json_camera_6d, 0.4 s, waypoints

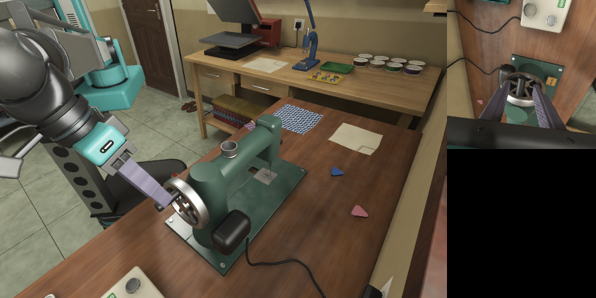R -124 81 418, 42 64 64, -72 -20 67, 46. Camera 564, -7 -78 -62
{"arm": {"position": [-0.124, 0.081, 0.418], "rotation": [-0.554, 0.743, -0.376, -0.719, -0.198, 0.666], "gripper": 0.046}}

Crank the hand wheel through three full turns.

{"arm": {"position": [-0.110, 0.108, 0.442], "rotation": [-0.554, 0.743, -0.376, -0.719, -0.198, 0.667], "gripper": 0.046}}
